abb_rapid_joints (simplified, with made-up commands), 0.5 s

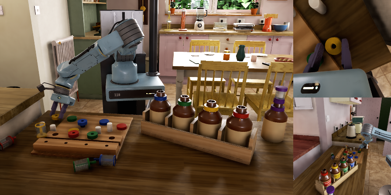R joints -6 69 -65 128 -34 -68 -83, 440 -326 31, 45 -34 -83, -61 -79 0, 42. Torso joints 468. Base. Camera 1453 -63 464, -93 13 -35, 13 99 1
MoveAbsJ [-5.8,68.6,-65.4,128.3,-33.7,-68.3,-82.5], v10, fine, tool0;
g_MoveTo 42.4;
Set_torso [467.7];
Set_base [0.0,0.0,0.0];

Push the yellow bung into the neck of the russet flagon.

MoveAbsJ [-6.1,68.7,-65.2,128.3,-33.6,-67.7,-82.2], v10, fine, tool0;
g_MoveTo 21.4;
Set_base [-0.1,0.0,0.0];
